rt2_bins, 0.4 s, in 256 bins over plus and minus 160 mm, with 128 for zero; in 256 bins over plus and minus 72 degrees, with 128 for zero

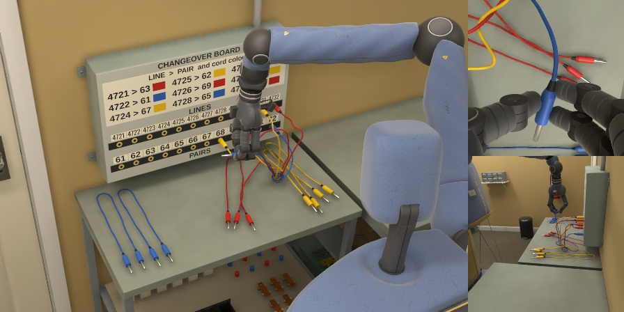R 820 -153 197, 1 11 -99, -99 12 0, 8, tips 0 -16 175, 15 16 177, -15 13 177. Base. Camera -484 616 1312, 69 -40 -60, -48 -88 3

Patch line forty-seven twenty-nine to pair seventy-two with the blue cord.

0 143 105 144 128 127 75 255 128 128 128 128 128 128 128 128 128 128 128 128
